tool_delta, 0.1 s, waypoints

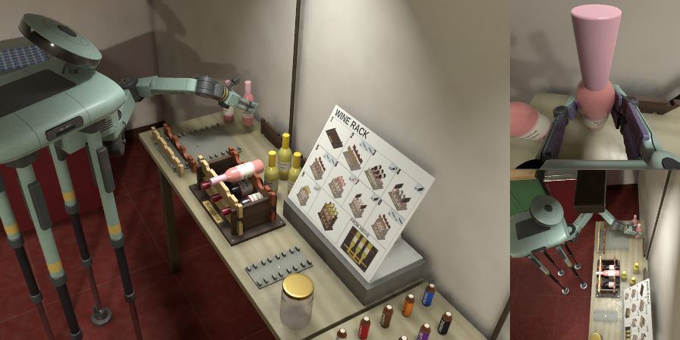R -15 1101 1908, 67 58 47, 58 0 -82, 49. Base. Camera 1238, 1 60 80, 100 -1 0

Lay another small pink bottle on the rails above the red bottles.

R509512480498502511489 B501500500
